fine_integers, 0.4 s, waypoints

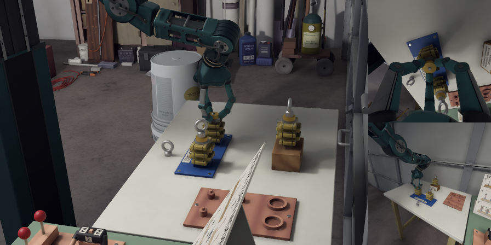R 494 144 93, 0 0 -100, 83 -56 0, 24, tips 0 -19 152, 18 10 152, -18 10 152. Base. Camera 1071 -977 647, -47 78 -42, 87 49 -5
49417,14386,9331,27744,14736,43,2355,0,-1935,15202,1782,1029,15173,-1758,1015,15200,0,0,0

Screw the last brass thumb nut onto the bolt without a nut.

49322,14414,9323,31379,275,-44,868,0,-998,14792,569,350,14611,-516,320,14594,6,0,-1
